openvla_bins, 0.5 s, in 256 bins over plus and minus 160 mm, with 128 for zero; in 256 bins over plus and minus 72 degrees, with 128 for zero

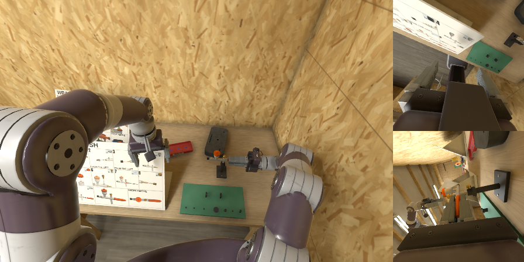R 160 137 842, -100 -5 6, 0 73 69, 12. L -152 99 628, 0 70 72, 99 -12 12, 94. Base. Camera 812, 0 -69 -72

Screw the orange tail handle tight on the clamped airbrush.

128 125 127 23 123 134 17 128 128 128 128 128 128 255 128 128 128
